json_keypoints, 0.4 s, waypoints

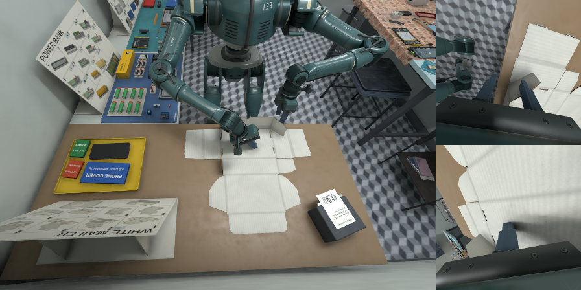R 499 36 16, -1 59 -81, 1 -81 -59, 0. L 381 157 62, 13 -1 -99, 99 1 13, 50. Base. Camera 919 -165 726, -51 5 -86, 4 100 4
{"right": {"points": [499.7, -35.1, 113.1, 498.4, 43.8, 22.2, 498.7, 27.7, 10.4]}, "left": {"points": [365.9, 158.2, 180.7, 416.0, 157.7, 66.2, 346.8, 157.1, 57.2]}, "base": [0.0, 0.0, 0.000]}

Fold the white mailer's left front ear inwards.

{"right": {"points": [500.0, -34.1, 104.9, 498.4, 44.2, 13.4, 498.6, 27.6, 1.5]}, "left": {"points": [381.1, 130.3, 187.1, 431.6, 129.6, 72.8, 362.3, 129.0, 63.6]}}
